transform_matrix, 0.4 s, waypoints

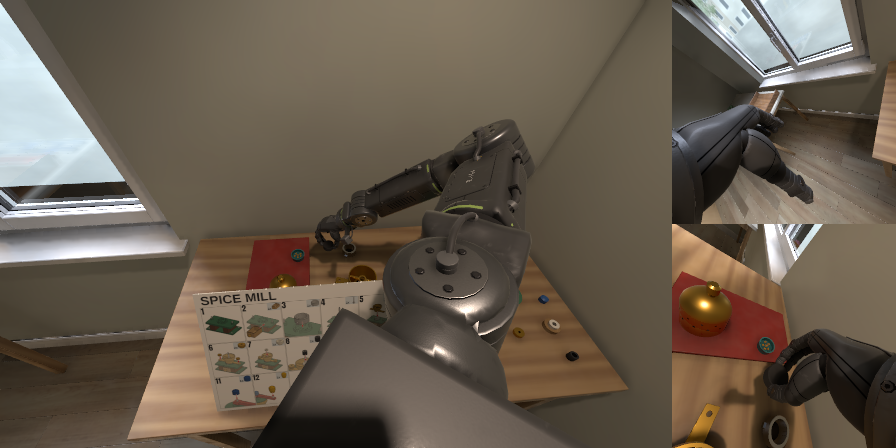R 381 -495 976, 0 0 -100, 100 4 0, 26, tips 13 19 104, 20 58 105, 5 58 105, -9 35 47, -18 35 43. L 463 225 1388, 0 0 -100, -100 0 0, 81, tips 13 10 103, 18 -89 104, 3 -90 105, -11 -90 102, -24 -88 86. Base. Head -59 46. Camera 95 -70 1583, 36 -60 -72, -85 -52 0
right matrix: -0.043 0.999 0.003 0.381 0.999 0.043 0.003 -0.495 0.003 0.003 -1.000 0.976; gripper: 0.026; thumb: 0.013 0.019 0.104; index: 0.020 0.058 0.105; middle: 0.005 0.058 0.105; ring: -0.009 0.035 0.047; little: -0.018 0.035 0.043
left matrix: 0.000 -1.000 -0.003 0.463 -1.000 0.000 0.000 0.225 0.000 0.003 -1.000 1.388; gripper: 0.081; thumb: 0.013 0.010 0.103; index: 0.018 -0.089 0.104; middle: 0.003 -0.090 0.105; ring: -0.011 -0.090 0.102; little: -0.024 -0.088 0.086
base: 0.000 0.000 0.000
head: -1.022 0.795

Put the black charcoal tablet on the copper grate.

right matrix: 0.065 0.998 -0.003 0.287 0.998 -0.065 -0.004 -0.577 -0.004 -0.003 -1.000 0.993; gripper: 0.012; thumb: 0.013 0.029 0.102; index: 0.020 0.053 0.104; middle: 0.005 0.053 0.104; ring: -0.008 0.034 0.048; little: -0.018 0.034 0.044
left matrix: 0.001 -1.000 -0.001 0.464 -1.000 -0.001 0.000 0.225 0.000 0.001 -1.000 1.387
